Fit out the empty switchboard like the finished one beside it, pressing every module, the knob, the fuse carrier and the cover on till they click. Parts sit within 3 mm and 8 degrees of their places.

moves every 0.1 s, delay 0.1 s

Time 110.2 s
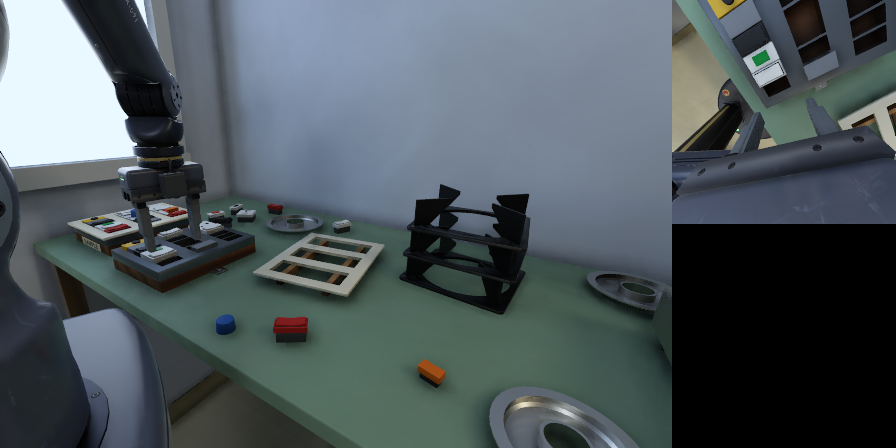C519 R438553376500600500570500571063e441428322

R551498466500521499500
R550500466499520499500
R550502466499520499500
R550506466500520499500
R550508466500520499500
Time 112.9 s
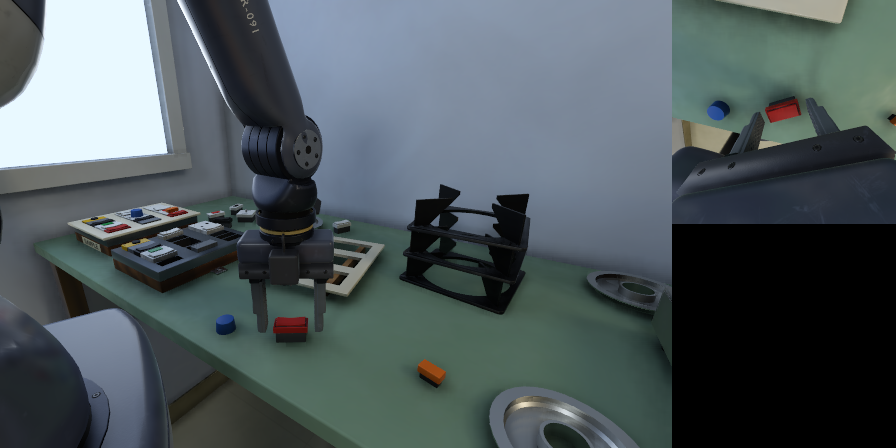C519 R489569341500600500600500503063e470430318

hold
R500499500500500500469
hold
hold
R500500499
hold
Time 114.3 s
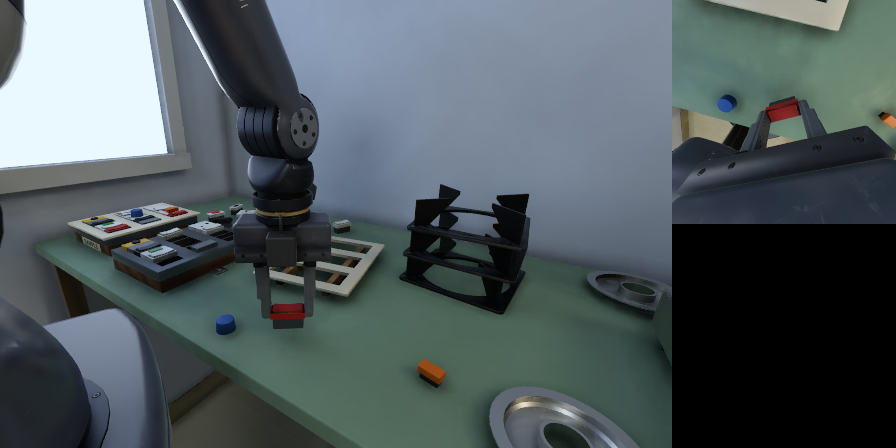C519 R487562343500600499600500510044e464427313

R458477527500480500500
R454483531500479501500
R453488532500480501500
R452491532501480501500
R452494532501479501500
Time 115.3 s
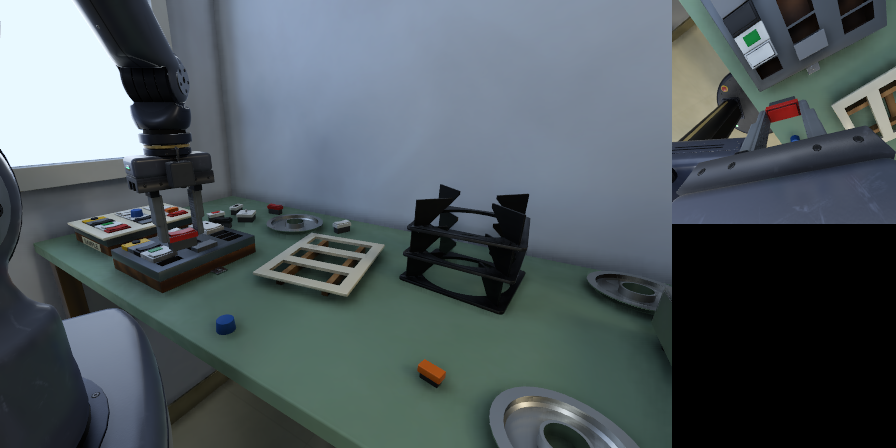C519 R438549375501600499566500575044e441427319

R486514510501491501500
R494509504
R498503501
hold
hold
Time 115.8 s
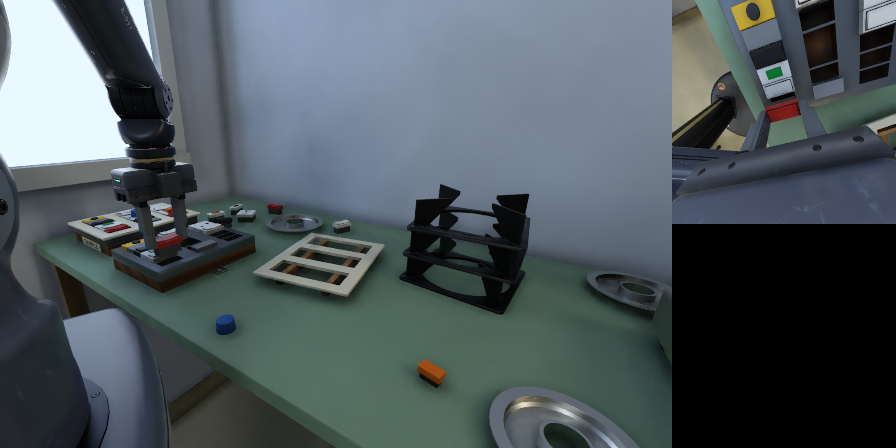C519 R430555381500600500555500584044e438430327

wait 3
R501503500500499500500
R501507501
R500508501
R500507500
R500509499
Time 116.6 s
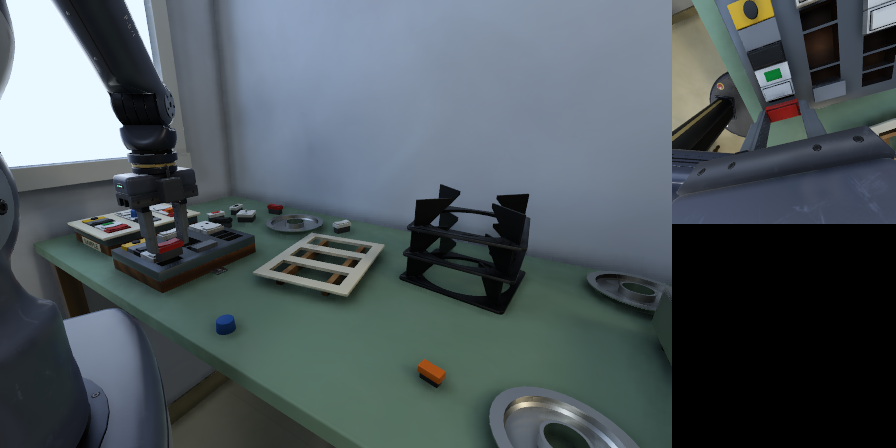C519 R430557381500600500554500584044e437431329

R501511499
R501512500
R501514500
R501516500
R501520500
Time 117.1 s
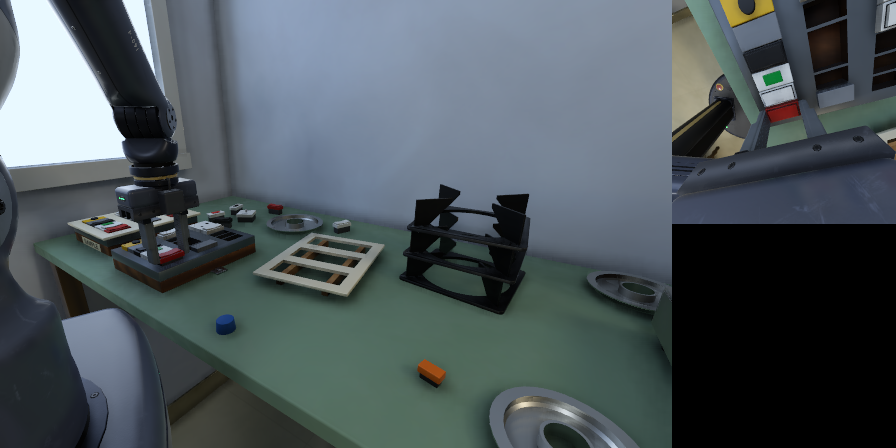C519 R430562381500600500554500584044e437433333

R501518500
hold
hold
R501508500
R501500500
R501499500
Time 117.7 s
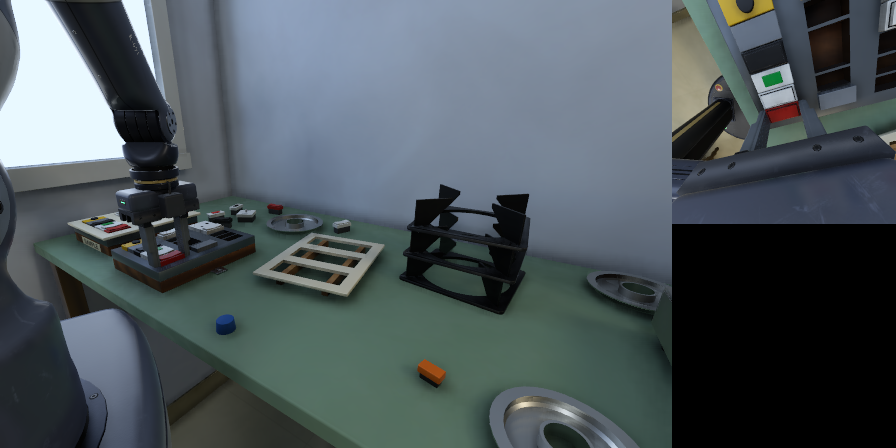C519 R430563381500600500554500584044e437434333

hold
R501498500
hold
hold
R501498500500500500510
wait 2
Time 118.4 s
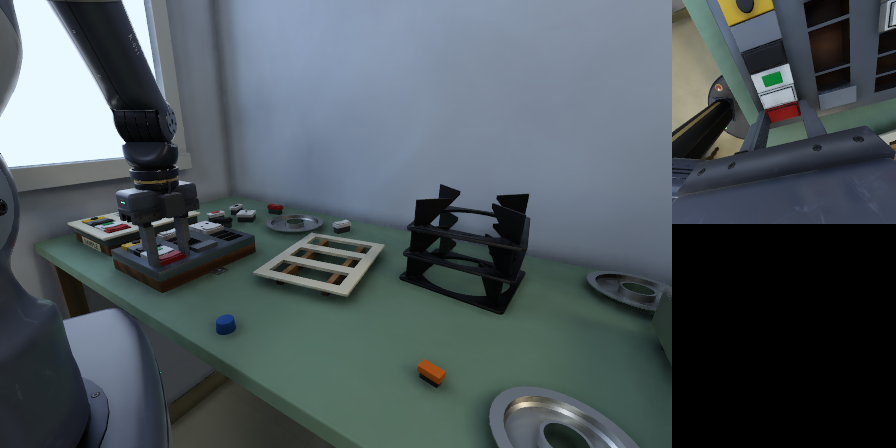C519 R430563381500600500554500584049e437434333

hold
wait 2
R501495499
R501488499
R500481500
R500478499
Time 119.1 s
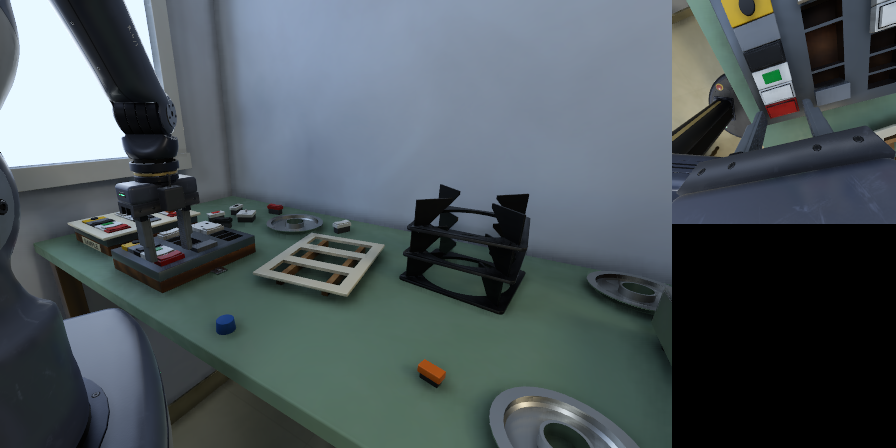C519 R430559381500600500554500584054e437432331

R500480499
R500486499
R500493499
hold
hold
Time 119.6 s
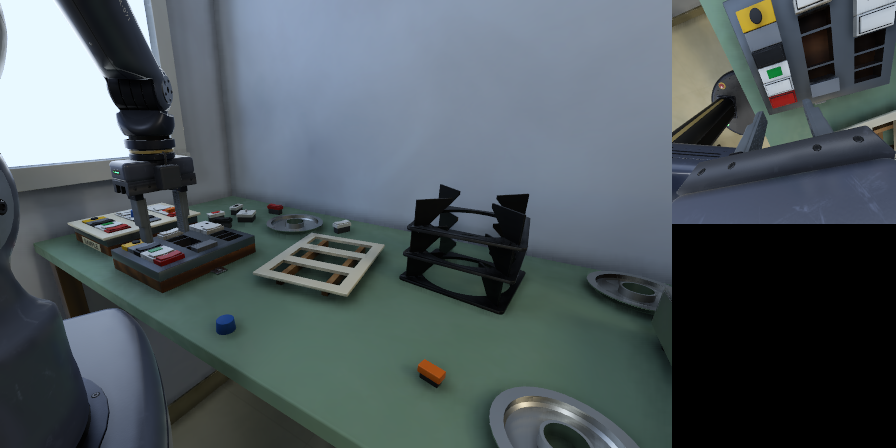C519 R430551381500600500554500584054e438429325

B500501500
B498506502
B495517505
B492530509
R499500501 B489541512
B486549515
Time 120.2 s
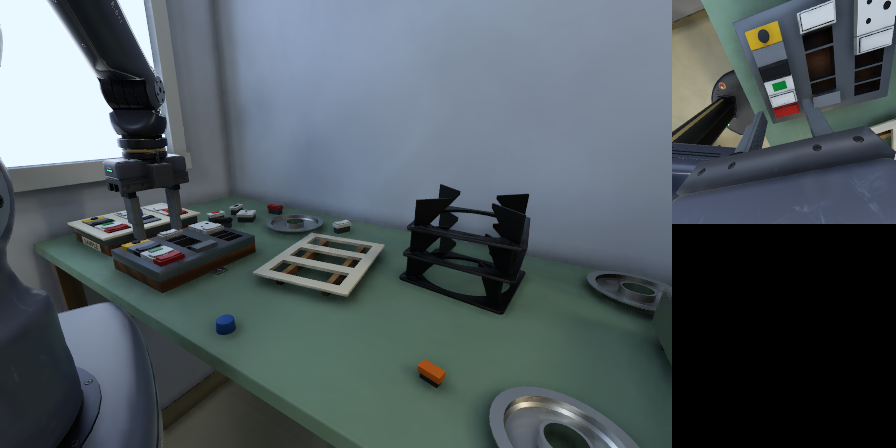C519 R424551385500600500553500585054e432429330

B484555517
B483560518
B483561518
B484560518
B485555517
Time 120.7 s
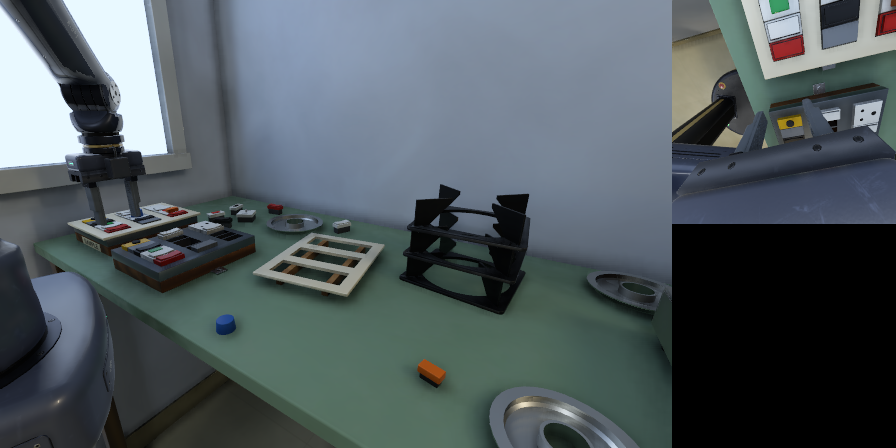C519 R392552405500600500548500588054e404429350

B486549515
B488541512
B491531509
B495519506
hold
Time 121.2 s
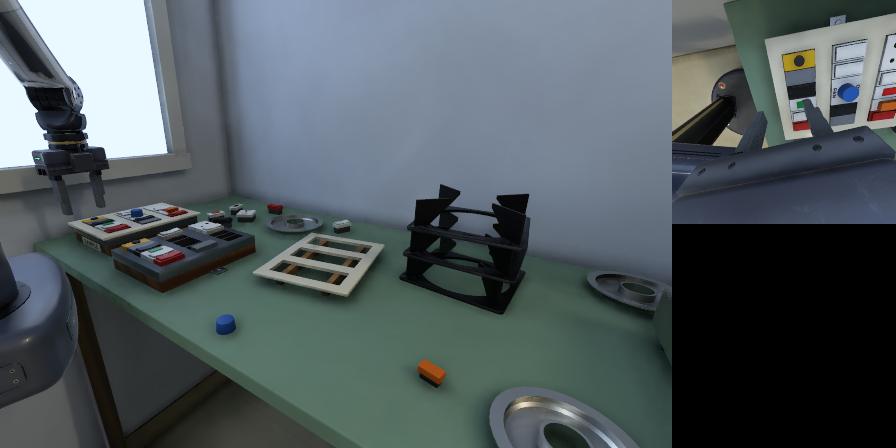C519 R366552420500600500543500590054e381429364

hold
hold
hold
hold
hold
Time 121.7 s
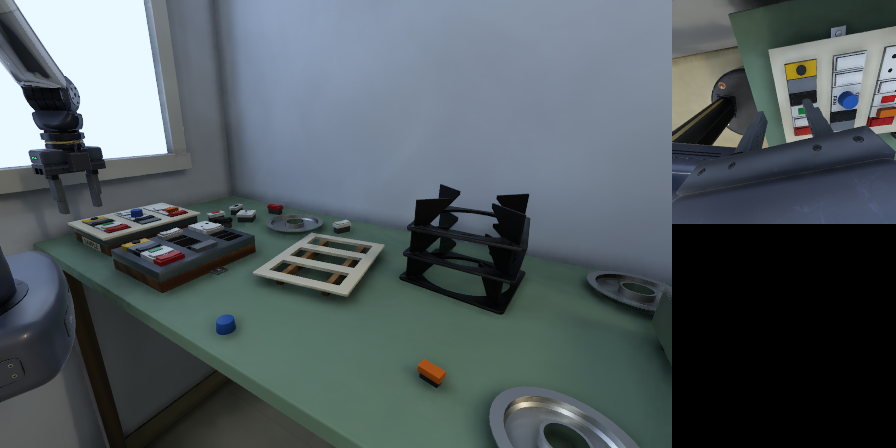C519 R364551420500600500543500590054e379429366

hold
R502491500500501500509
R506484502500504500500
R520484510500511500500
R535489518500517500500
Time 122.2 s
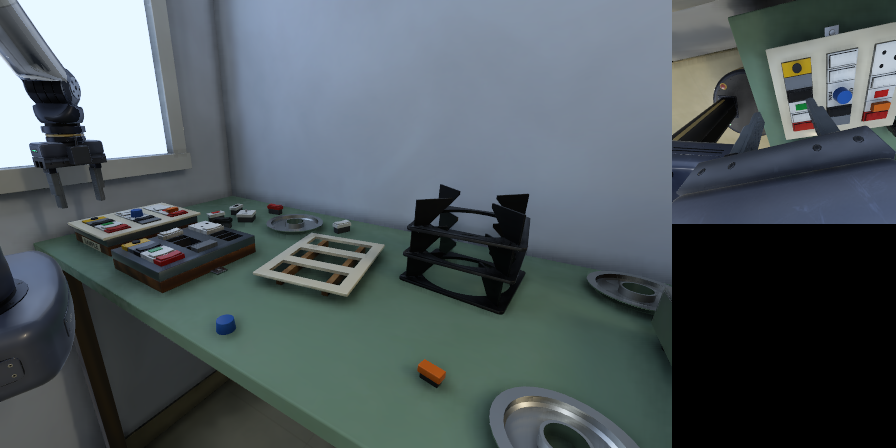C519 R366547421500600500547500588063e380428364

R546494524500522500500
R550499526500524500500
R551502527500524500500
R553504528500525500500
R552507527500525499500
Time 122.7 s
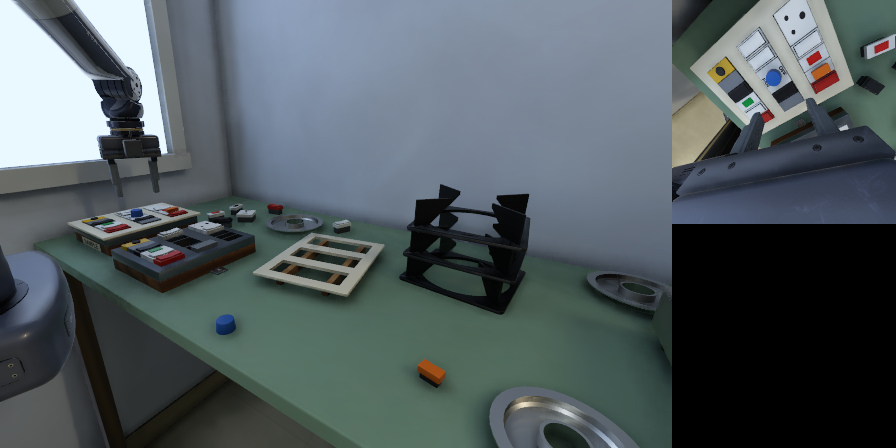C519 R391546435500600499579501561063e389431370

R551509526501525499500
R550511526501525499500
R550514526500524500500
R545519524500523500500
R538522519500521499500
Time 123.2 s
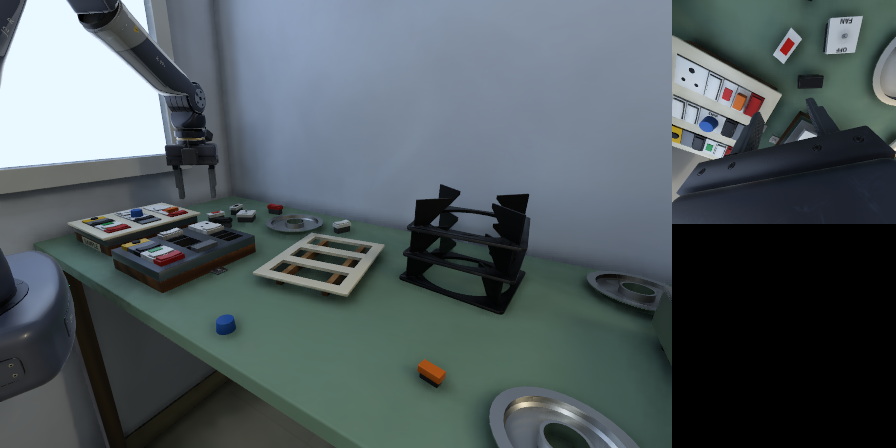C519 R419553450499600499598501519063e402440383

R524521512501515499500
R512518506501510499500
R504510501501505500500
R501502499501502500500
hold
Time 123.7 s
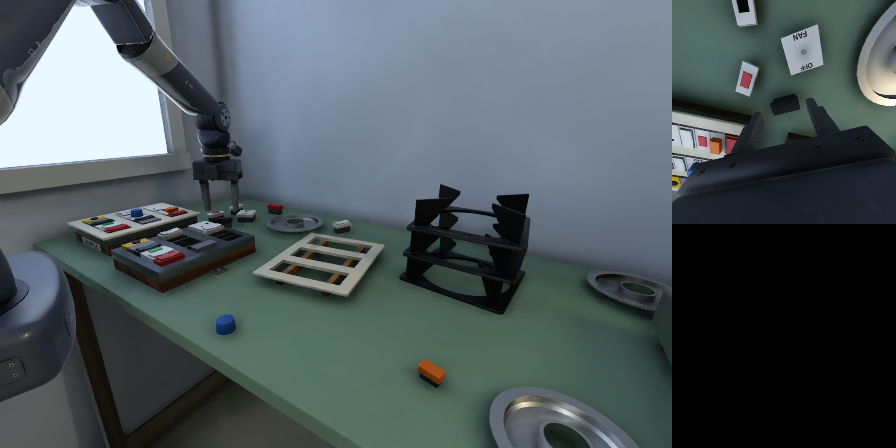C519 R428562455500600500600500497063e409449392

hold
hold
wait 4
R500503498
R500508497
R500511497
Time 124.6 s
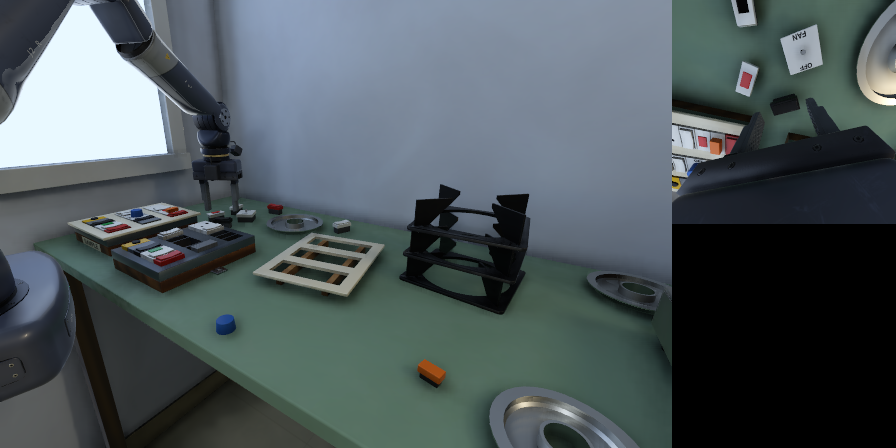C519 R428562455500600500600500497063e409449391

R500511498
R500511499
R500510499
R500506499
R501501499500500500500
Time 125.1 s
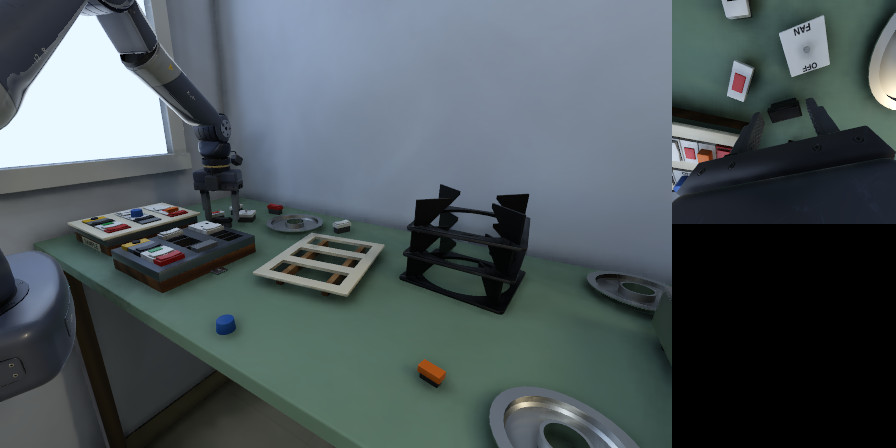C519 R428568454500600500600500497063e410452394

hold
R500499499
hold
hold
R500499499500500500469
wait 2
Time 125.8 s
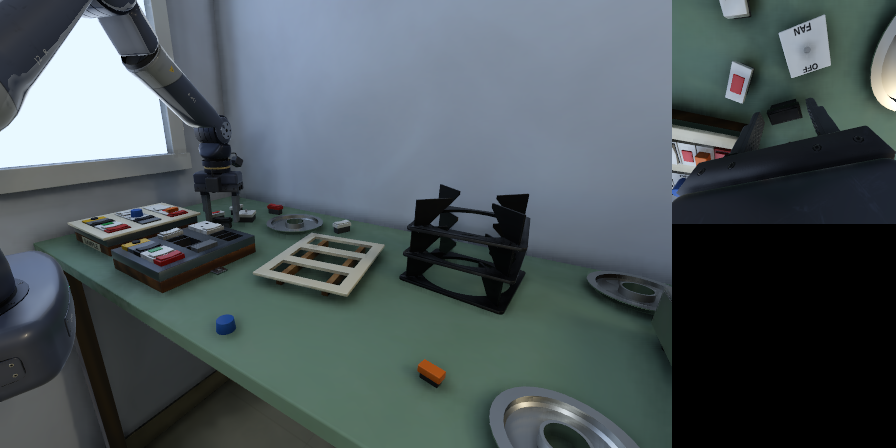C519 R428569454500600500600500497062e410453394

hold
hold
hold
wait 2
R500490498500499500500
R500480496500496500500
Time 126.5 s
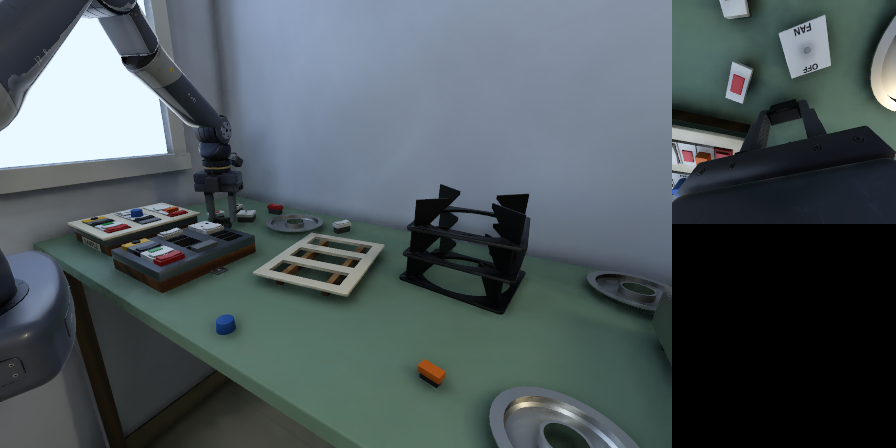C519 R428569454500600500600500497044e410453394

R501471487500489500500
R503466475500481500500
R504467461500477500500
R505473450500475500500
R506480445500474500500
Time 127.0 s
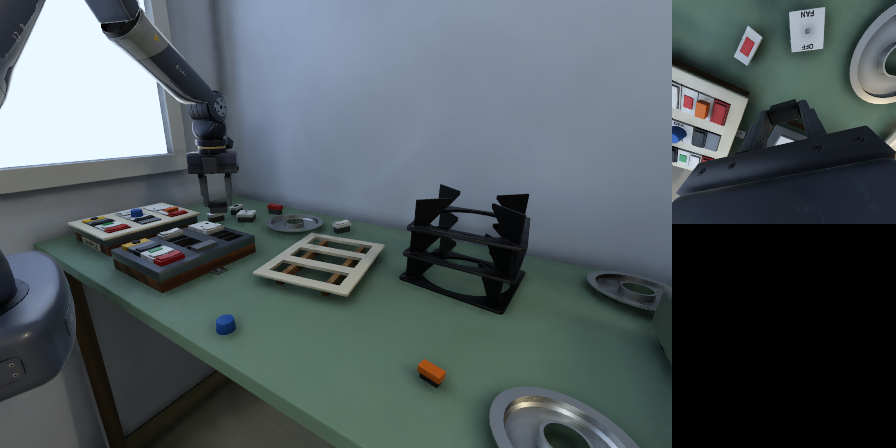C519 R429554444500600500598500522044e408441382

R506486443500474500500
R506492441499474500500
R506497441499474499500
R506503446500475499500
R505508453500478500500
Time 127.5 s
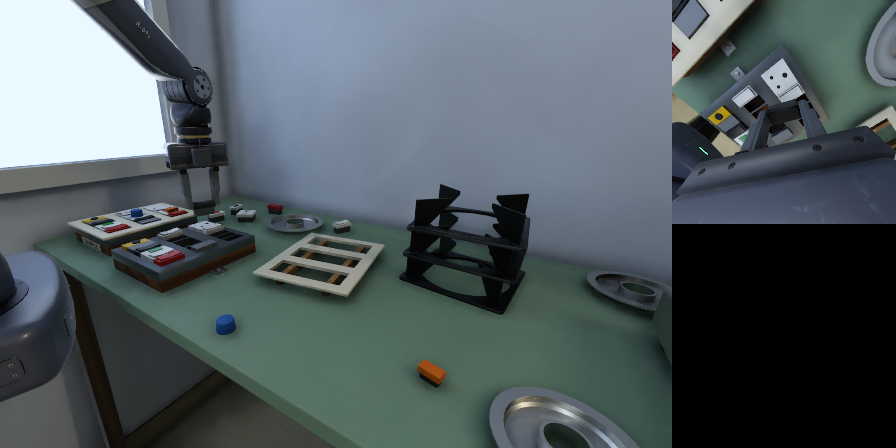C519 R433548414500600500576500566044e406428361

R504512467499483500500
R502514482499488500500
R501509493
hold
R500500499
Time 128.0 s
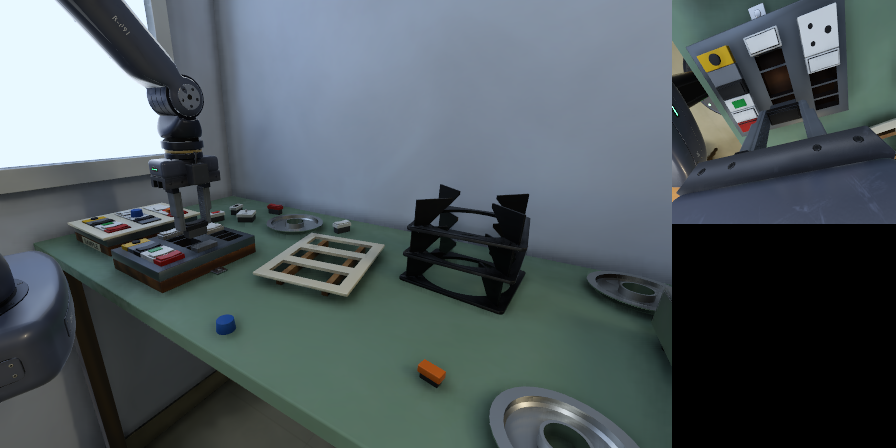C519 R434553399500600500555500584044e407426356

hold
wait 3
R501500500
hold
hold
hold
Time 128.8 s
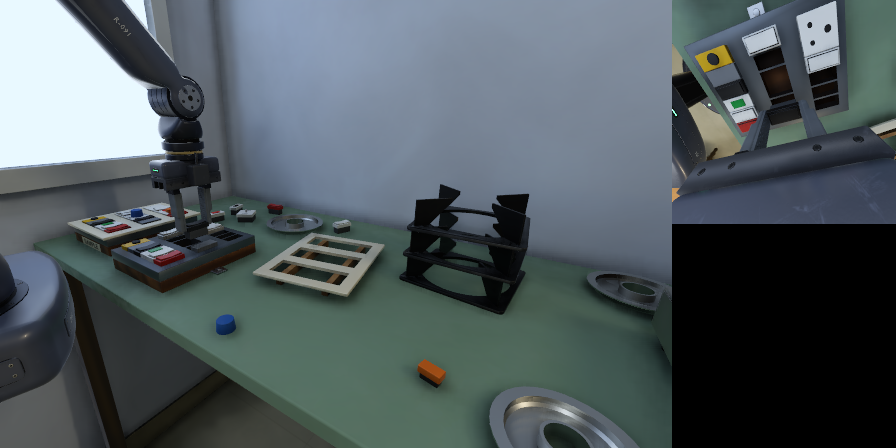C519 R434554399500600500555500583044e408427356

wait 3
R499503499500499500500
R499506499
R499507499
R500507499
R500507499
R500508499
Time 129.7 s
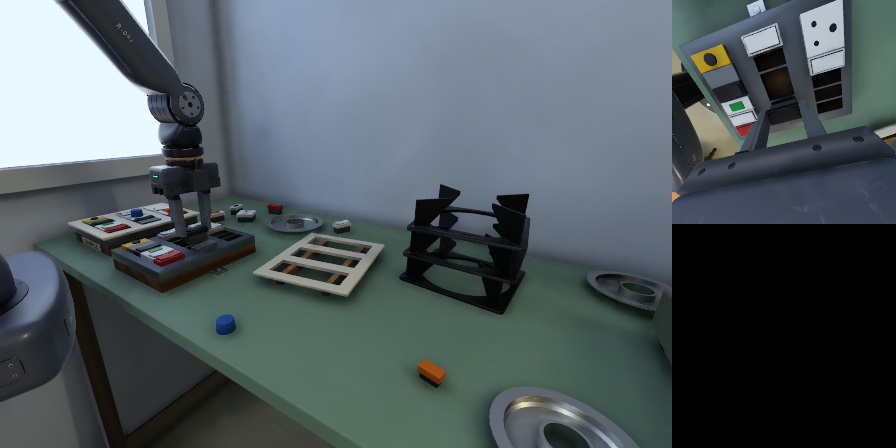C519 R434557399500600500554500584044e409428358

R500509499
R500510499
R500512499
R500514499
R500515499
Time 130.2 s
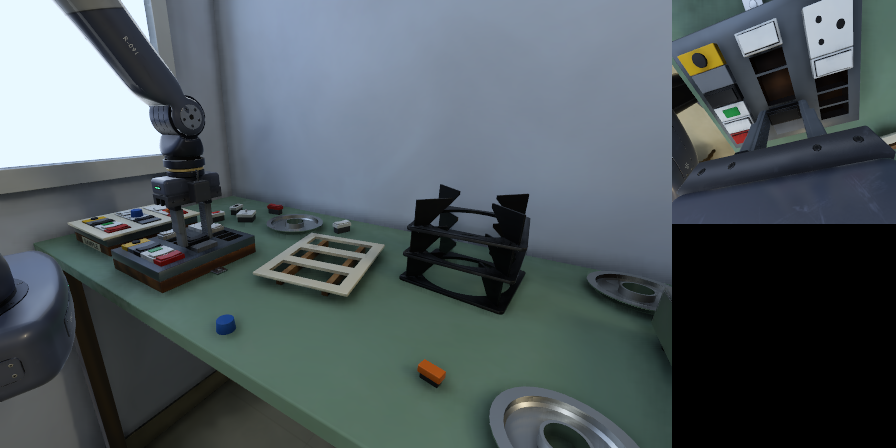C519 R434562399500600500554500584044e411430362

R500516499
R500516499
hold
hold
R500507499500500500500
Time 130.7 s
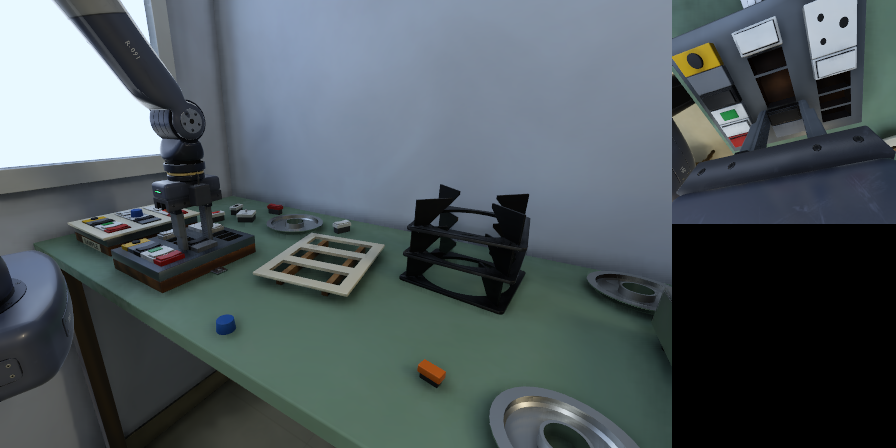C519 R434563399500600500554500584044e412430364

R500500499
R500498499
hold
hold
R500498499500500500510
hold
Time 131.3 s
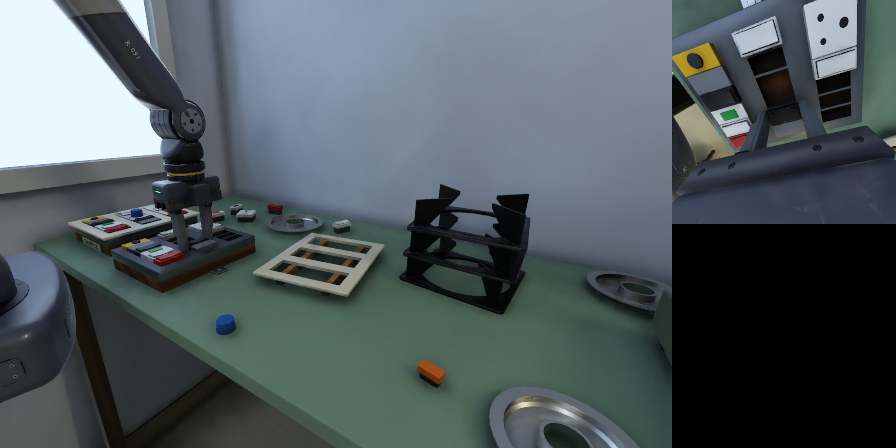C519 R434563399500600500554500584044e412430363

hold
hold
hold
hold
R500490501500500500509
R499480506
